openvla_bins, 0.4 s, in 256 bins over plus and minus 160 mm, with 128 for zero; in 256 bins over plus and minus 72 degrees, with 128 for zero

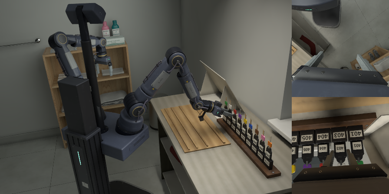R 487 96 1686, 90 29 32, -19 -40 90, 39. L -291 -170 2019, 8 90 42, -84 -17 52, 110. Base. Camera 955, -8 -90 -43

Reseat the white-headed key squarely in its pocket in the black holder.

129 130 129 128 127 130 0 128 128 128 128 128 128 255 128 128 128
